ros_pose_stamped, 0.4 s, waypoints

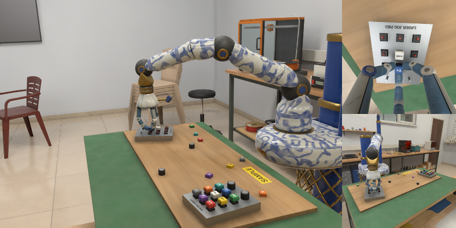R 611 -219 58, -5 0 -100, 72 69 -4, 17, tips 0 -17 146, 15 8 146, -13 7 145. Base. Camera 892 1092 462, -27 -93 -25, -96 28 -4
pose: {position: {x: 0.6110, y: -0.2191, z: 0.0577}, orientation: {x: -0.394, y: -0.919, z: 0.010, w: 0.021}}
gripper: {position: 0.0165}
thumb: {thumb_x: 0.0000, thumb_y: -0.0167, thumb_z: 0.1462}
index: {index_x: 0.0149, index_y: 0.0085, index_z: 0.1457}
middle: {middle_x: -0.0133, middle_y: 0.0068, middle_z: 0.1453}
base: {forward: 0.0000, left: 0.0000, turn_left: 0.000}

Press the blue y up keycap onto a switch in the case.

pose: {position: {x: 0.6109, y: -0.2193, z: 0.0519}, orientation: {x: -0.395, y: -0.919, z: 0.010, w: 0.024}}
gripper: {position: 0.0024}
thumb: {thumb_x: 0.0010, thumb_y: -0.0081, thumb_z: 0.1425}
index: {index_x: 0.0054, index_y: 0.0006, index_z: 0.1406}
middle: {middle_x: -0.0052, middle_y: 0.0026, middle_z: 0.1420}
